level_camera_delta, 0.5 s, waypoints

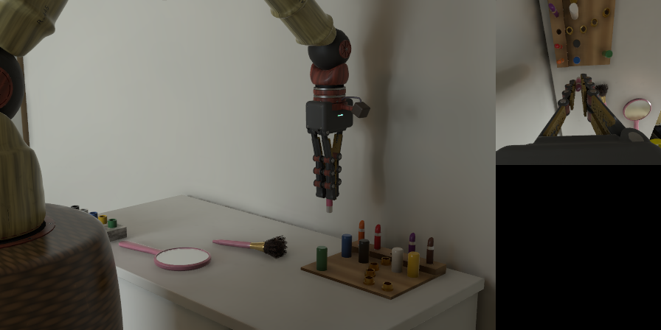R 162 336 1354, 2 100 0, -73 1 -69, 11. Base. Camera 477, 0 21 98, 100 1 0

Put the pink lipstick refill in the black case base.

R308500580500500501496 B500500500
